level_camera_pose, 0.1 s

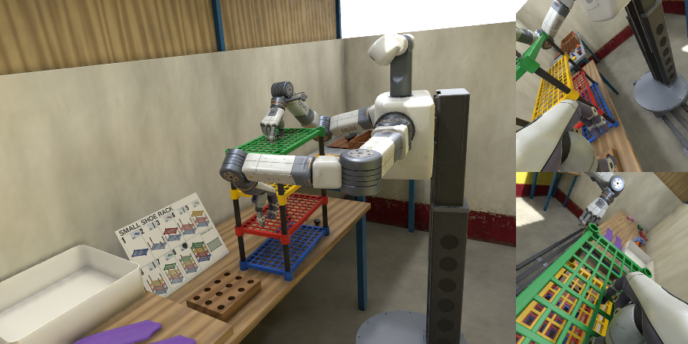R 37 370 1528, -2 100 -3, -51 -3 -86, 32, tips 16 14 124, 16 76 125, 6 45 62, -10 43 56, -22 42 51. L -21 488 1089, 0 100 0, -53 0 -85, 34, tips 15 -22 124, 24 -71 125, 6 -71 125, -10 -41 66, -21 -39 59. Base. Camera 848, -3 30 95, 100 10 0
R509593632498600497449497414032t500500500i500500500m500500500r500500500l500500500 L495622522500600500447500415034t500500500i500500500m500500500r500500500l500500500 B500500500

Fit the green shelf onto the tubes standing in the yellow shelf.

R509593632498600497449497414033t500498500i500502500l501500501 Lm500499500
